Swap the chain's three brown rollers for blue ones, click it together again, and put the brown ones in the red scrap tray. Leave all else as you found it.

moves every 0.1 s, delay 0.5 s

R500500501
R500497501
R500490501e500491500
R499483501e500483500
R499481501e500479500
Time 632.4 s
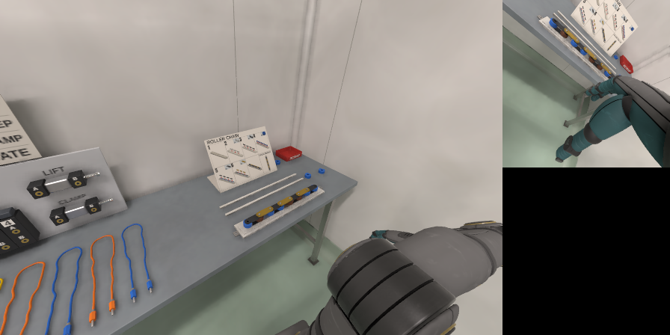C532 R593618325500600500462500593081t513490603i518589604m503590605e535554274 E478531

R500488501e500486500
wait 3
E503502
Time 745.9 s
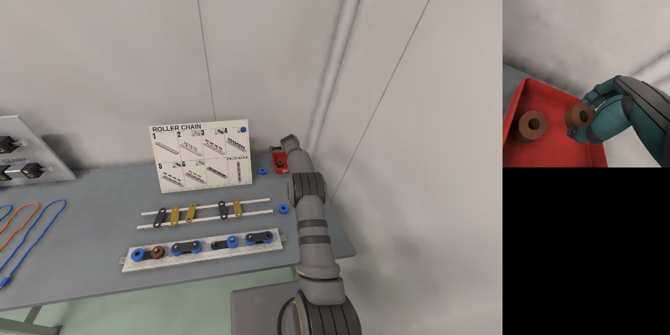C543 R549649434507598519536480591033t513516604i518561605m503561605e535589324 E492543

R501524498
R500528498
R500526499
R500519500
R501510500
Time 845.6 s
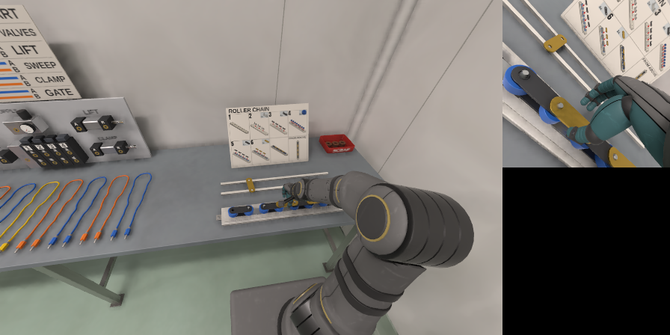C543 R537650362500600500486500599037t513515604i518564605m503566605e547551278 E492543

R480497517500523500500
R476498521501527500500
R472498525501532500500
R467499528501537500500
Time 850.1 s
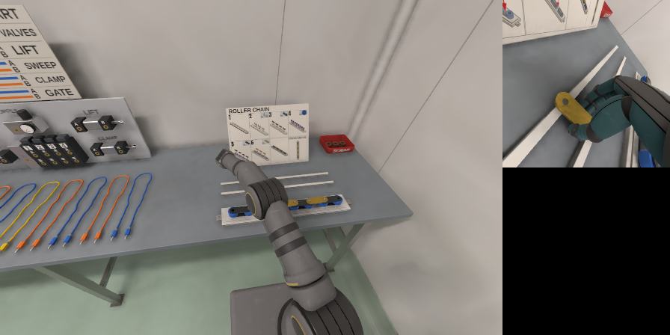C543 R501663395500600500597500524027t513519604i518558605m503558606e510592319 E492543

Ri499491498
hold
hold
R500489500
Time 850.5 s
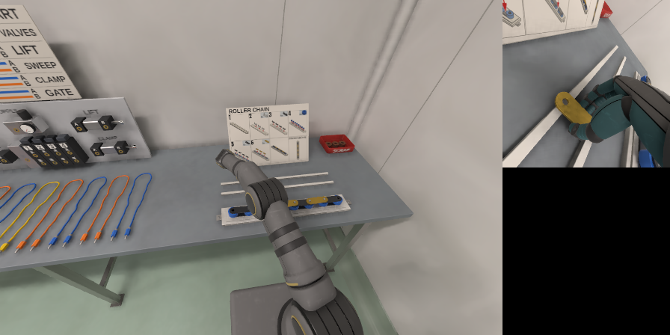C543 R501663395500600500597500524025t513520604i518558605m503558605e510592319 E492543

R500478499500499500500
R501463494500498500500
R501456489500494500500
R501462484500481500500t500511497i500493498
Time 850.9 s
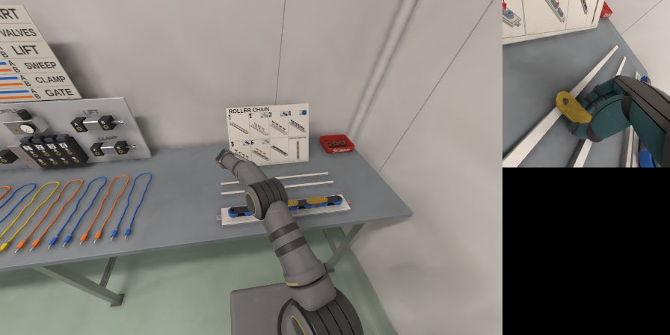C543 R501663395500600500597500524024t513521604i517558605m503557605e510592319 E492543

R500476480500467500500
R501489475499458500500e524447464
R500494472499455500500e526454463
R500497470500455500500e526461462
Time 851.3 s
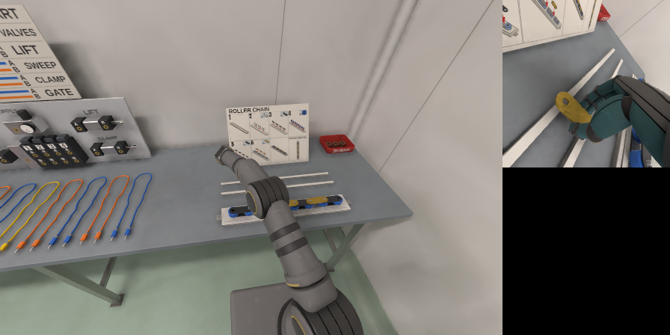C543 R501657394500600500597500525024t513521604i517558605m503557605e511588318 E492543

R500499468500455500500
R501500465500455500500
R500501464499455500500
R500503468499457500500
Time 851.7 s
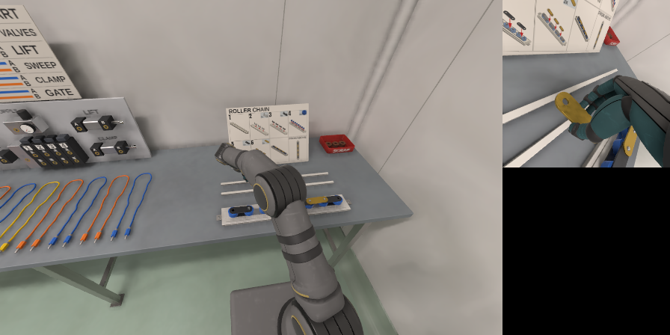C543 R501646386500600500579500561024t513520604i517557605m503557605e519566304 E492543

R500505475499462500500
R501507484500472500500
R501507491500483501500
R500506496500491501500
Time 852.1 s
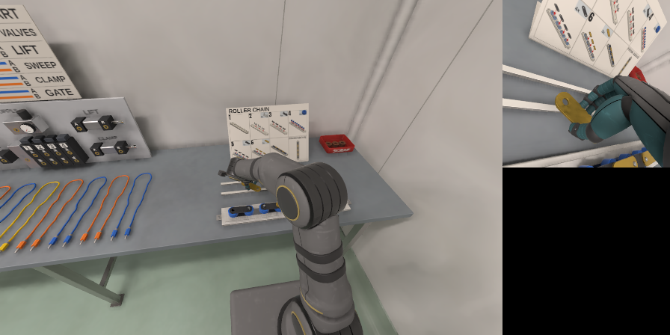C543 R500646377500600501540499591024t513520604i517557605m503557605e525557294 E492543

hold
hold
hold
hold
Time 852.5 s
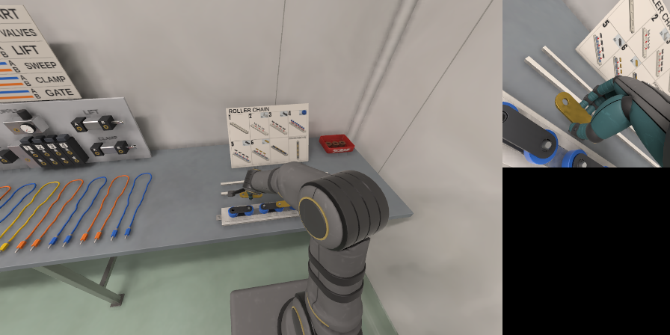C543 R500648366500600501490499600024t513520604i517557605m503557605e531552285 E492543

hold
hold
hold
R501500501
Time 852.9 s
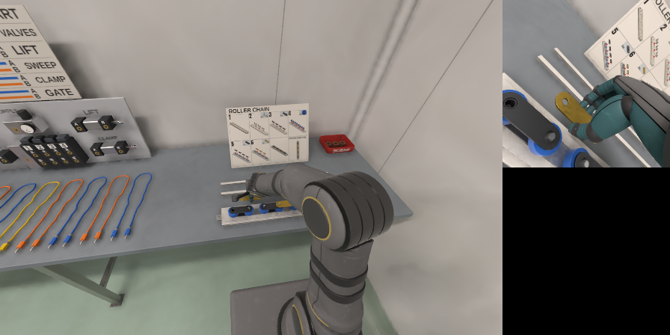C543 R500649365500600501485499599024t513520604i517557605m503557605e531552285 E492543

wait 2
R505502494
R510503487499499500500
R514505481
R515506480500498500500t499512498m501496499
R511509485
R506510491
R503509498
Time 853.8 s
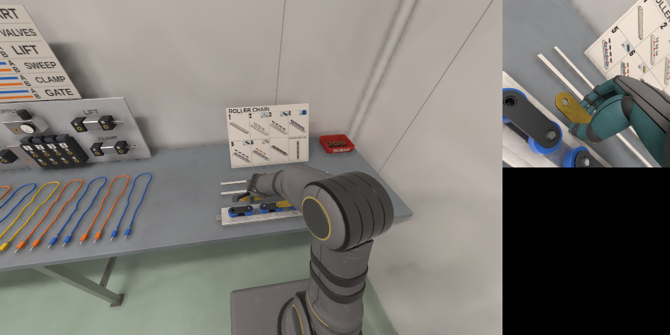C543 R502650364500600500485500599024t513520604i517557605m503557605e532551283 E492543

R501505501
R500502501
R499502500
R500502499
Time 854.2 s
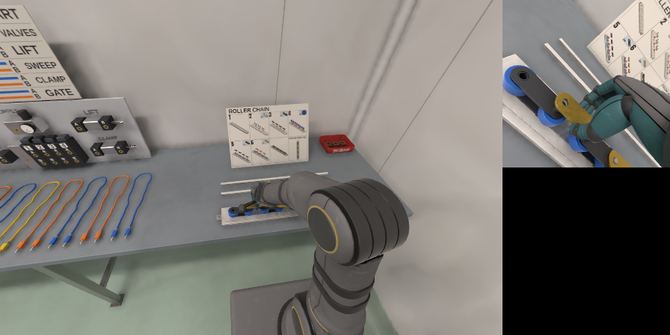C543 R506652358500600500483500599024t512520605i517557605m504557605e531550280 E492543

R501502499t502512497m500495499
R502500499
R503500500
hold
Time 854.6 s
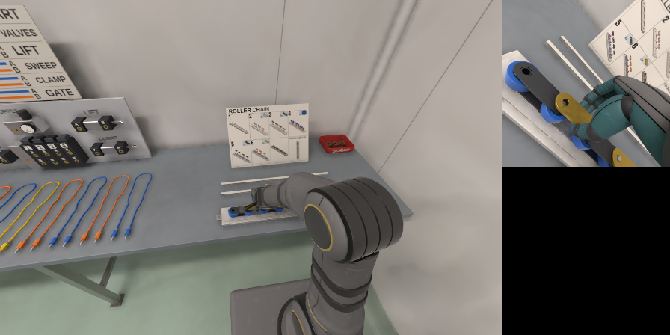C543 R505653358500600500483499599024t511520605i517557605m504557605e531551281 E492543

R502500503
R501500503
R500500503
R499500501
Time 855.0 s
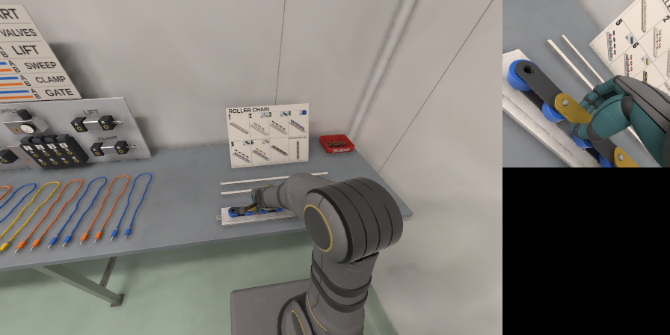C543 R506654357500600500483500599024t512520604i517557605m504558606e531551281 E492543

hold
R500500500
R500500499
R501501500
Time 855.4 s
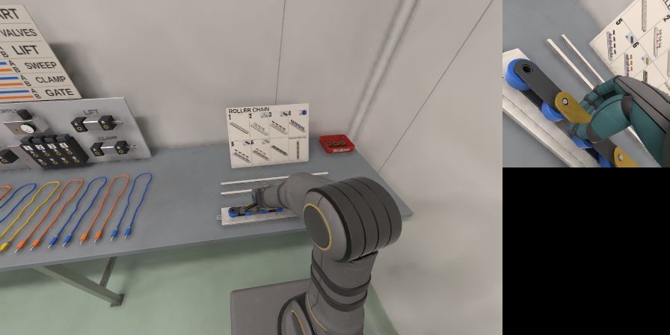C543 R506654358500600500483500599024t513520605i517557605m504557605e531551281 E492543

hold
hold
hold
Rt501509498i500496499m500497498
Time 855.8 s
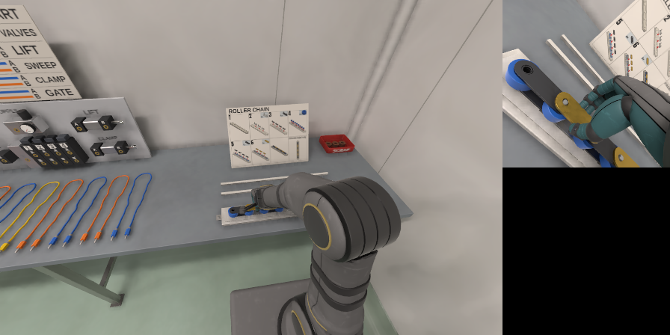C543 R506654358500600500484500599024t513520604i517557605m504557605e531551281 E492543

Rt500503500i500499500m500499500
Rt500499500i500501500m500501500
Rt500499500i500501500m500501500
Rt500498500i500502500m500502500
Rt500498500i500502500m500503500
Rt500497500i500503500m500503500
Ri500501500m500503500
Rt500499500i500501500
Ri500501500
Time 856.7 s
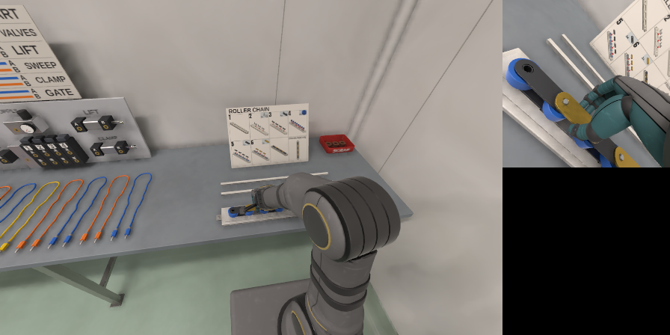C543 R506654358500600500484500599029t513518605i517559605m503559605e531551281 E492543

Rm500501500
hold
Ri500501500
R501497500
R501495500
hold
R500498500
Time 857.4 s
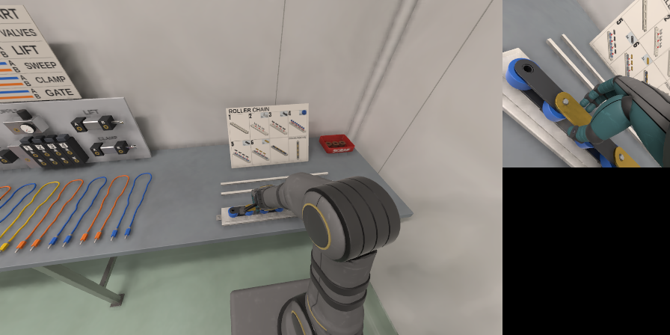C543 R506654358500600500483500599034t512516605i517562605m503563606e531551281 E492543

hold
hold
hold
Rt500504500i500498500m500497500
Rt500506500i500496500m500494500
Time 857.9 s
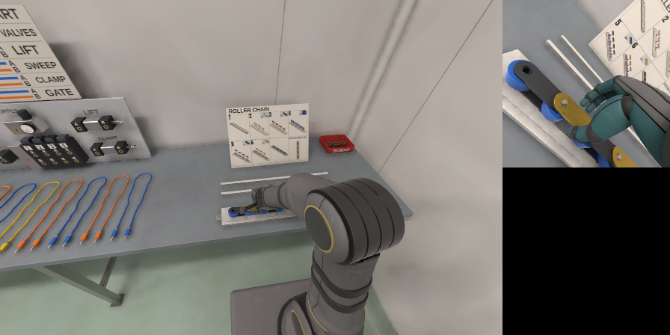C543 R506653358500600500484499599034t512516605i517562605m503563606e531550280 E492543

hold
Rt500505500i500496501m500494500
Rt500500499i500496501m500499500
Ri500495500
Rt500505499i500497499m500497499
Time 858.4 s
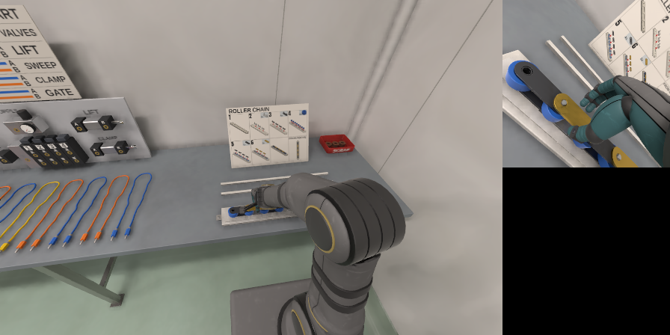C543 R506653357500600500484500599032t513517605i517562605m503562606e531550280 E492543

Rt501513498i500494498m500495498
Rt501516497i500493498m500494498
Rt501508499i500497499m500497499
hold
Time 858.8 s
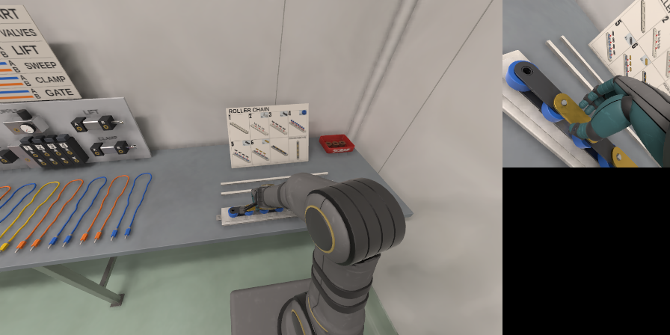C543 R506653357500600500483500599026t513520605i517558606m503558606e531550280 E492543

R501503501t501505499i500497499m500497499
R501505501i500496499m500496499
R501506501t501507498
R501507501
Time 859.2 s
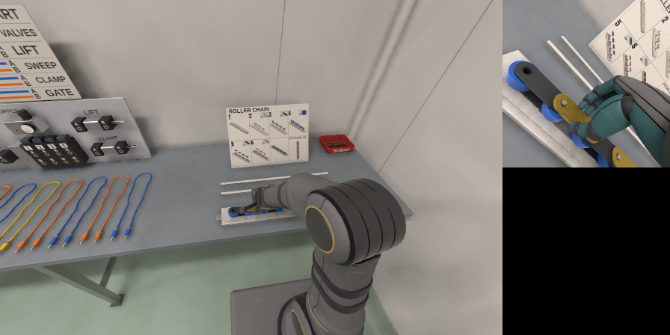C543 R506653358500600501483499599018t513525604i517555605m503556605e531550280 E492543

R501507501t501504499i500497499m500497499
R501508501
hold
hold
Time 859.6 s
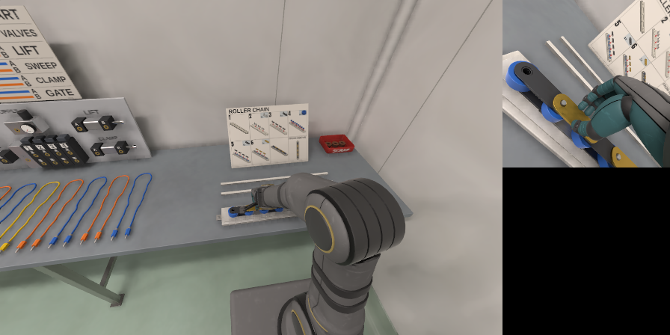C543 R506653358499600501483499599017t513525604i518555605m503556605e531551281 E492543

Rt501506500i500496500m500496500
Rt501508499i500495499
hold
R501507501t501510498i500494499m500495499
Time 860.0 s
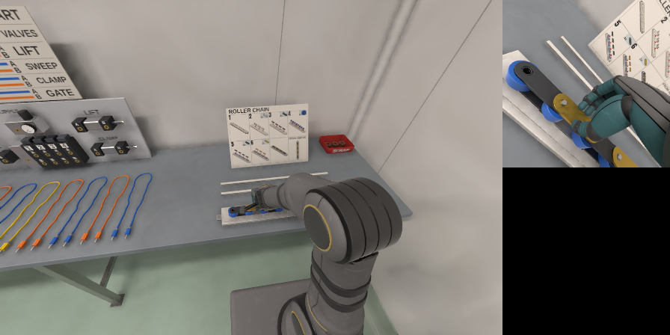C543 R506653358499600501484499599018t513525603i518555604m503556605e530551282 E492543

R501505501
R500503501t501512497i500492498m500494498
R500502501t501513497
R501501501
R501500501
R501499501i499493498
hold
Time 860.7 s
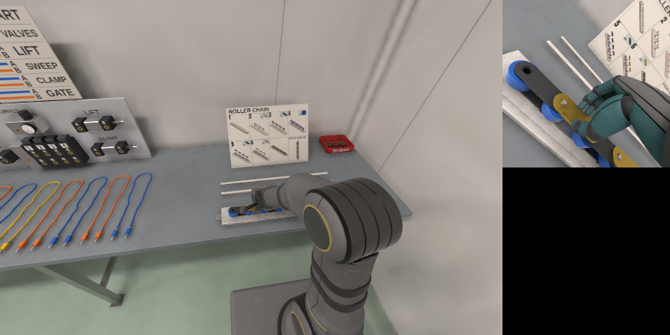C543 R506653358499600501484499599017t513525603i518555605m503556605e531551281 E492543

R501499501
hold
R501499501
hold
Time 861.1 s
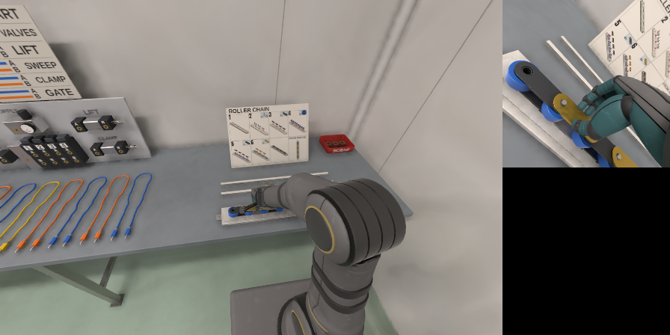C543 R506653357500600500484499599016t513526604i518554604m503556605e531550280 E492543

hold
hold
Rt501510497i500495499m501496499
Rt500501499i500502500m501502500
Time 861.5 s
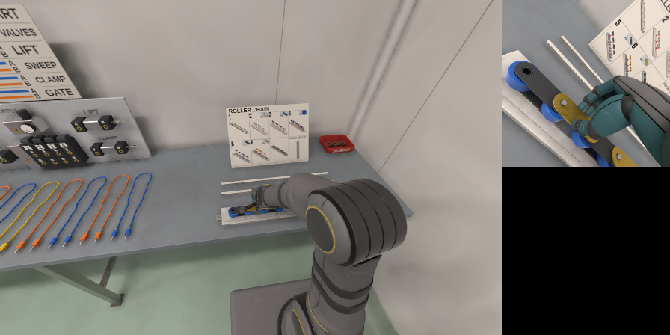C543 R506653357500600500484500599016t513526604i517554604m503555605e531550280 E492543

Rt500491501i500509501m500508501
Rt500487501i500512501m500510501
Rt500487501
Rt500492500m500505500
Rt500497500
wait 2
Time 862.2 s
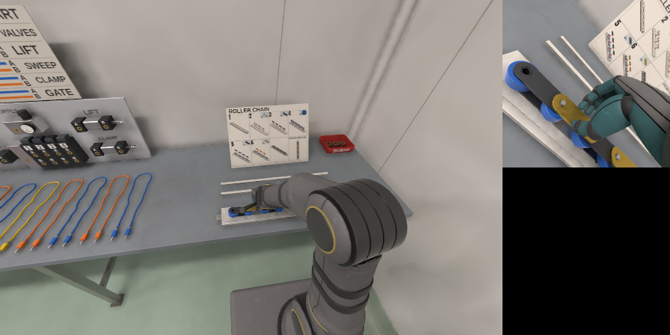C543 R506653358500600500484500599028t513520605i517560605m503561605e531550280 E492543

hold
hold
hold
hold
hold
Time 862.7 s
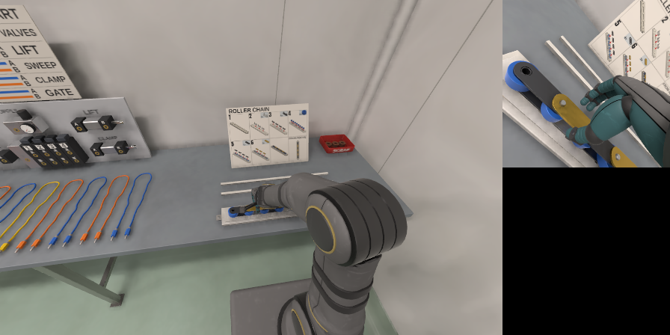C543 R506653357500600500484500599041t513512605i518565606m503566605e531550280 E492543

R501491501t500496500i500505500m500505500
R501481500t500490500i500511500m500510500
R502467497t500488500i500512500m500512500
R502458491m500508500
R503452480
R503450470
R504453465
R504459466
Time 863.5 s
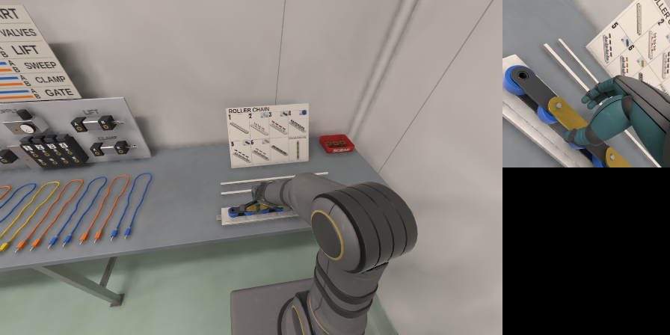C543 R506647357500600501484499599057t513505605i518574606m503574606e533549275 E492543

R504469473
R503478481
R502488490
hold
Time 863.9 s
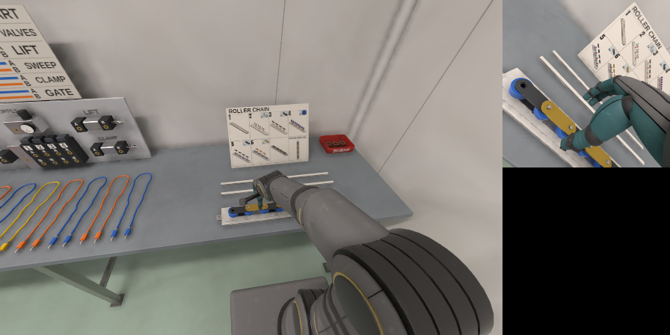C543 R507630348500600501484499599065t513500605i518578606m503578606e534549255 E492543

hold
hold
hold
hold
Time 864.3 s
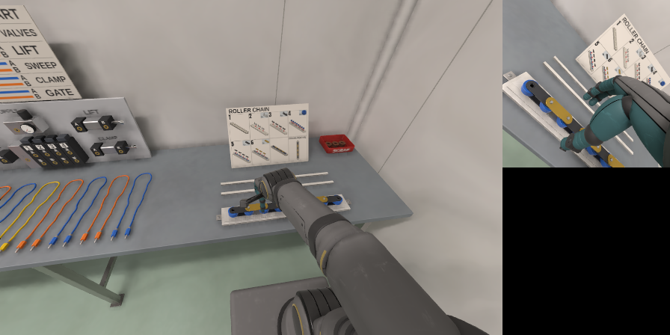C543 R508620340499600501483499599065t513500605i518578606m503578606e537552243 E492543

hold
hold
hold
hold
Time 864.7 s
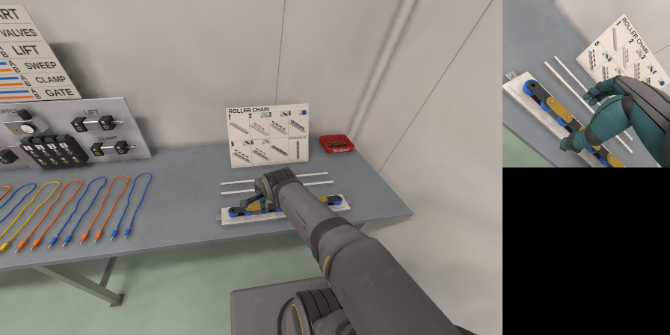C543 R508620340500600500484500599065t513500605i518578606m503578606e537552242 E492543

hold
hold
hold
hold
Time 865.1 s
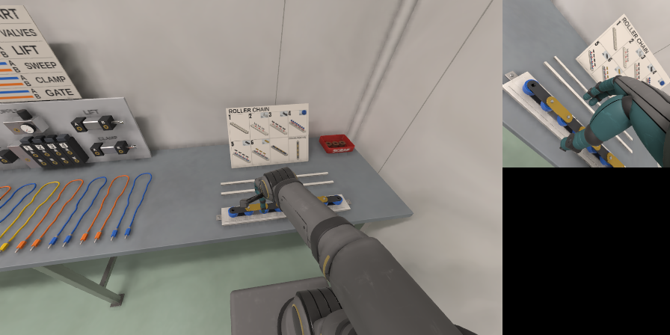C543 R508620340500600500484500599065t513500605i518578606m503578606e537552243 E492543

done
